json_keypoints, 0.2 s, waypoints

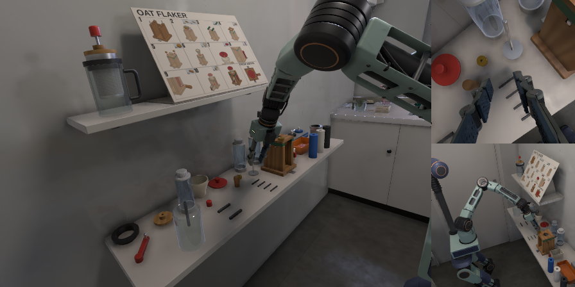R 617 -52 111, 39 -11 -91, -37 -93 -5, 38. Base. Camera 108 597 480, 71 -62 -33, -68 -73 -11
{"arm": {"points": [569.9, -39.0, 220.9, 627.7, -25.0, 112.8, 606.1, -78.6, 109.8]}, "base": [0.0, 0.0, 0.000]}

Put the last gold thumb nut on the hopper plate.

{"arm": {"points": [605.9, -15.3, 200.7, 664.9, -1.6, 93.1, 643.5, -55.3, 90.2]}, "base": [0.3, -0.3, 0.000]}
